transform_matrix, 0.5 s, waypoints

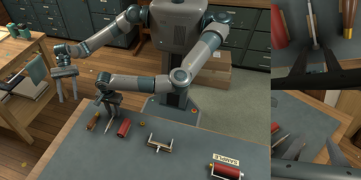R 681 -376 187, 70 43 -57, 53 -85 0, 60. L 587 -196 35, -7 0 -100, 4 -100 0, 40. Camera 1150 226 915, -62 -31 -72, -37 93 -7
right matrix: 0.486 0.529 0.696 0.681 0.304 -0.849 0.432 -0.376 0.819 0.002 -0.573 0.187; gripper: 0.060
left matrix: 0.997 0.037 -0.065 0.587 0.037 -0.999 0.000 -0.196 -0.065 -0.003 -0.998 0.035; gripper: 0.040

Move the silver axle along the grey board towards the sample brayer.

right matrix: 0.485 0.529 0.696 0.681 0.305 -0.849 0.432 -0.377 0.819 0.002 -0.573 0.187
left matrix: 0.997 0.037 -0.064 0.587 0.037 -0.999 -0.001 -0.196 -0.064 -0.001 -0.998 0.028; gripper: 0.000
